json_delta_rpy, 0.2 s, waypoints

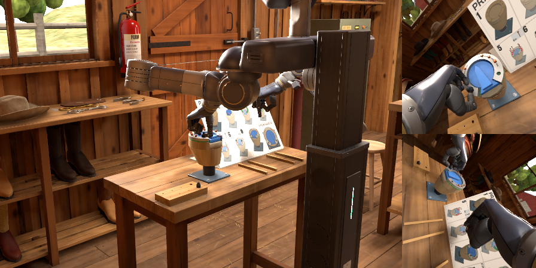R 369 -244 1018, 25 0 -97, 63 76 16, 0, tips 21 44 80, 17 48 125, 7 44 74, -10 40 66, -22 39 60. L 410 41 968, 0 -1 -100, -100 3 0, 12, tips 18 -28 106, 17 -66 108, 6 -43 74, -10 -41 65, -22 -39 60. Base. Camera -748 1137 1394, 71 -66 -25, -69 -73 -1

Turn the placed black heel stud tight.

{"right": {"position": {"x": 0.0, "y": -0.7, "z": -0.4}, "rotation": {"roll": 0.3, "pitch": -0.1, "yaw": 0.4}, "thumb": {"thumb_x": 0.0, "thumb_y": 0.1, "thumb_z": 0.0}, "index": {"index_x": 0.0, "index_y": -0.2, "index_z": 0.3}, "middle": {"middle_x": 0.0, "middle_y": 0.0, "middle_z": -0.1}, "ring": {"ring_x": 0.0, "ring_y": 0.0, "ring_z": -0.1}, "little": {"little_x": 0.2, "little_y": 0.1, "little_z": -0.2}}, "left": {"position": {"x": -2.9, "y": -0.7, "z": -1.2}, "rotation": {"roll": 0.6, "pitch": -0.1, "yaw": 44.8}, "grip": 0.12, "thumb": {"thumb_x": 0.0, "thumb_y": 0.0, "thumb_z": 0.8}, "index": {"index_x": -0.1, "index_y": 0.2, "index_z": -0.1}, "middle": {"middle_x": 0.0, "middle_y": -0.1, "middle_z": 0.3}, "ring": {"ring_x": 0.0, "ring_y": 0.0, "ring_z": 0.1}, "little": {"little_x": 0.2, "little_y": 0.1, "little_z": 0.0}}, "base": {"forward": 0.6, "left": -0.5, "turn_left": 0.0}}
